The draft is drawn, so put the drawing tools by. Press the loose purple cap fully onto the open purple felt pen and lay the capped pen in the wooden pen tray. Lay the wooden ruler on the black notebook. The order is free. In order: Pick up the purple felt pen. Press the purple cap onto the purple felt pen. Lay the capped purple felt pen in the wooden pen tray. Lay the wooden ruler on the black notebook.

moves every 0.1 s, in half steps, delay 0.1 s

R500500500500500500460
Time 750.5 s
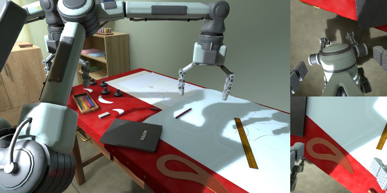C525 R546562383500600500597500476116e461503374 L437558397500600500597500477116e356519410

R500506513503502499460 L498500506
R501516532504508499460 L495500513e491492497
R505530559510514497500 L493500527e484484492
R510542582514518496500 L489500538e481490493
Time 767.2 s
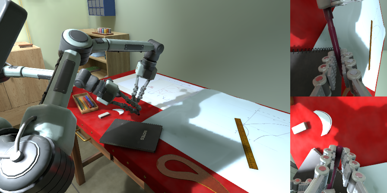C525 R491593445467594497593533515011e450525388 L491595422581558510558419509009e357554421

R501504484498504499500
R503502480
R502500482
R504498489
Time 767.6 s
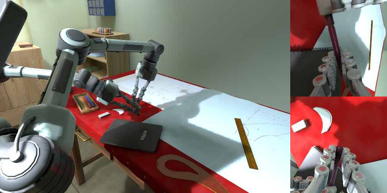C525 R491593442468595497594533513011e448524387 L491595421581558510558419510009e357554421

R502496494
R501498496496502501500
R499502497494502500500
R501502498498496499500
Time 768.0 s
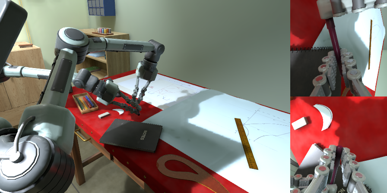C525 R491593441467594496594533513011e448525387 L491594421581558510557419509009e357554421

R501502496504494501500
R503500497506500502500
R503500499504508501500
R502500505501510498500
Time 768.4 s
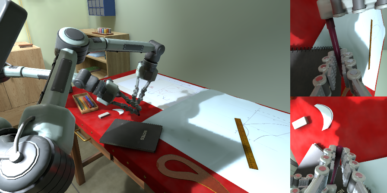C525 R491593441467594498593533514011e448524387 L491595421581558510558419509009e357554421

R501498509498510499500
R503500510500510500500
R504500506504510499500
R499500504501498498500
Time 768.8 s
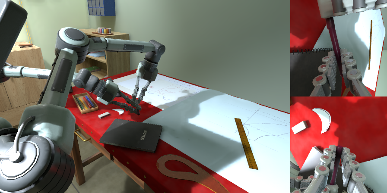C525 R492593442467594500594533508011e448524387 L491595422581558509558419509009e357554421

R494500504496486499500
R497502503496488499500
Re507496498
hold
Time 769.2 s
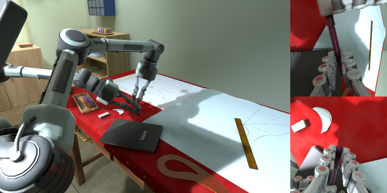C525 R491593443468595496594532513011e449525388 L491595422581558510558419510009e357554421

hold
R496500511
R495500520
R497500514
